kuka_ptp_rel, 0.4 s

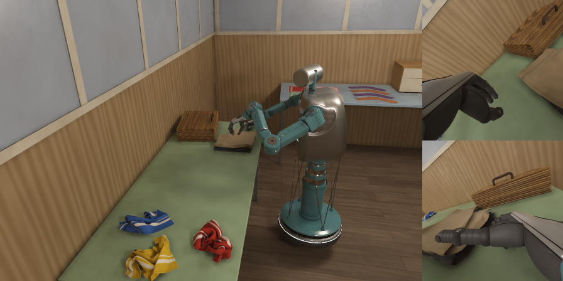R joints 32 65 -50 87 153 -29 -27, 504 -276 18, 0 88 -47, 100 0 -1, 67, tips 92 -7 96, 29 110 121, 5 40 64. L joints 70 36 -45 116 39 -100 52, 554 176 203, 9 0 -100, -100 1 -9, 22, tips 15 -29 124, 21 -65 125, 4 -65 125. Torso joints 254. Base. Camera 292 2035 1040, 20 -88 -43, -98 -21 -3

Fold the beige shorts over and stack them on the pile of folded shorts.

R: PTP_REL {A1 -3.02, A2 -2.50, A3 3.97, A4 2.16, A5 -6.07, A6 2.09, A7 3.96}
R: GRIP(60.4)
R: SET_thumb({thumb_x 11.1, thumb_y 5.5, thumb_z -12.8})
L: PTP_REL {A1 0.15, A2 -0.02, A3 0.07, A4 0.05, A5 0.09, A6 -0.15, A7 0.00}
SET_torso({t1 -1.0})
